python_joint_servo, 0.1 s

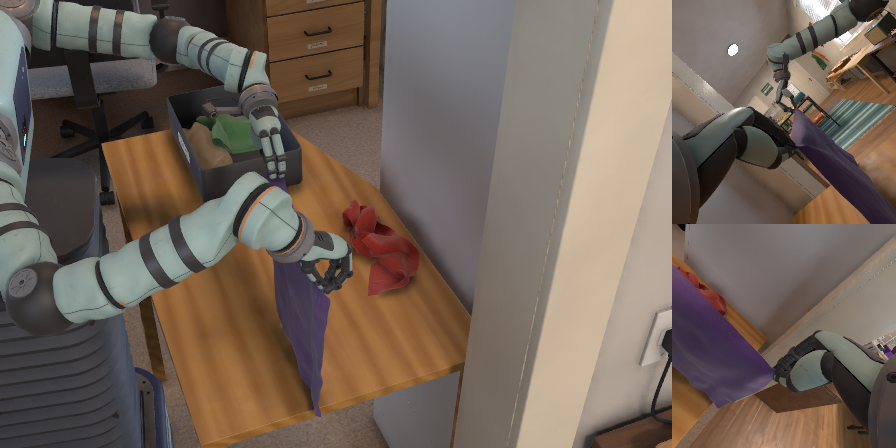R joints 39 80 -5 79 115 -94 22, 523 -502 1090, -2 8 -100, 98 18 0, 0, tips 12 38 102, 17 44 105, 4 42 103. L joints 83 15 -55 76 97 -38 -6, 496 -233 1089, 10 -56 -82, -14 81 -57, 0, tips 13 -39 102, 17 -45 104, 4 -45 104. Torso joints 255. Base. Camera 367 -1332 1877, 16 76 -63, 98 -20 0
right.servo_j([0.689, 1.396, -0.081, 1.377, 2.013, -1.641, 0.382])
right.gripper.move(0.000)
right.move_thumb(0.012, 0.038, 0.102)
right.move_index(0.017, 0.044, 0.105)
right.move_middle(0.004, 0.042, 0.103)
left.servo_j([1.452, 0.259, -0.959, 1.323, 1.686, -0.661, -0.105])
left.gripper.move(0.000)
left.move_thumb(0.013, -0.039, 0.102)
left.move_index(0.017, -0.045, 0.104)
left.move_middle(0.004, -0.045, 0.104)
torso.move(0.255)
base.move(0.000, 0.000, 0.000)

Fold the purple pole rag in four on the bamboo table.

right.servo_j([0.572, 1.428, -0.020, 1.435, 2.034, -1.602, 0.375])
right.move_thumb(0.015, 0.052, 0.096)
right.move_index(0.016, 0.031, 0.099)
right.move_middle(0.004, 0.040, 0.102)
left.servo_j([1.441, 0.270, -0.997, 1.387, 1.599, -0.637, -0.005])
left.move_thumb(0.015, -0.051, 0.096)
left.move_index(0.017, -0.035, 0.100)
left.move_middle(0.004, -0.042, 0.102)
